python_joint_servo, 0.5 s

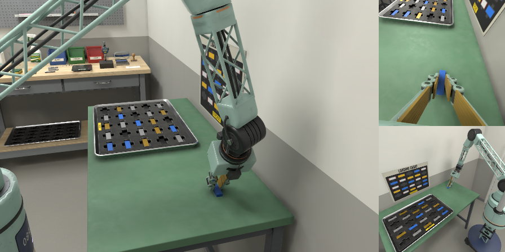R joints 10 49 113 61 41 -152, 736 76 32, 2 57 -82, 100 -4 0, 21. Torso joints 227. Base. Camera 380 -812 651, 26 88 -39, 96 -28 0
arm.servo_j([0.167, 0.864, 1.970, 1.063, 0.711, -2.661])
arm.gripper.move(0.021)
torso.move(0.227)
base.move(0.000, 0.000, 0.000)

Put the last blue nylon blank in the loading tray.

arm.servo_j([0.157, 0.830, 1.977, 1.043, 0.721, -2.622])
arm.gripper.move(0.010)
